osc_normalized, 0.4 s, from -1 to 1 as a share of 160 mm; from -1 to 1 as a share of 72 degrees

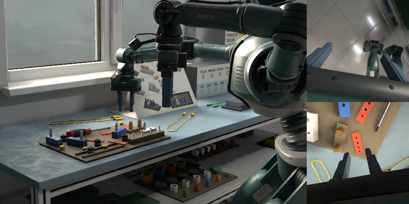R 536 -226 91, 0 0 -100, 99 -15 0, 34. L 348 370 259, 0 0 -100, 0 -100 0, 110. Base. Camera 300 1456 475, 7 -98 -21, -100 -8 1

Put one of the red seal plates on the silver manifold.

[-0.004, -0.005, -0.345, 0.000, -0.002, 0.000, 0.38, 0.000, 0.000, 0.000, 0.000, 0.000, 0.000, -1.00, 0.000, 0.000, 0.000]
